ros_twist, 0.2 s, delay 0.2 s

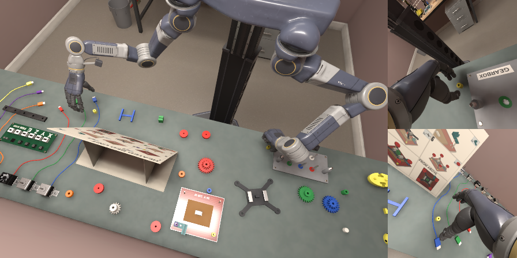R 468 -500 114, 0 0 -100, 96 29 0, 96, tips 15 -12 123, 21 106 124, 4 106 125, -13 107 122, -28 104 102. L 195 330 49, 0 0 -100, 85 53 0, 37, tips 15 -21 124, 23 -73 126, 6 -73 125, -10 -40 66, -21 -39 60. Base. Camera 726 193 921, -42 -21 -88, -50 86 3

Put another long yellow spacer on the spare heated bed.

right_twist: {linear: {x: 0.000, y: 0.000, z: 0.000}, angular: {x: 0.00, y: 0.00, z: 0.00}}
right_gripper: {position: 0.096}
right_thumb: {thumb_x: 0.000, thumb_y: 0.000, thumb_z: 0.000}
right_index: {index_x: 0.000, index_y: 0.000, index_z: 0.000}
right_middle: {middle_x: 0.000, middle_y: 0.000, middle_z: 0.000}
right_ring: {ring_x: 0.000, ring_y: 0.000, ring_z: 0.000}
right_little: {little_x: 0.000, little_y: 0.000, little_z: 0.000}
left_twist: {linear: {x: -0.004, y: 0.002, z: -0.067}, angular: {x: 0.00, y: 0.00, z: 0.00}}
left_gripper: {position: 0.026}
left_thumb: {thumb_x: 0.000, thumb_y: -0.017, thumb_z: 0.000}
left_index: {index_x: 0.000, index_y: 0.018, index_z: 0.000}
left_middle: {middle_x: 0.000, middle_y: 0.017, middle_z: 0.000}
left_ring: {ring_x: 0.000, ring_y: 0.000, ring_z: 0.000}
left_little: {little_x: 0.000, little_y: 0.000, little_z: 0.000}
cmd_vel: {linear: {x: 0.000, y: 0.000}, angular: {z: 0.00}}
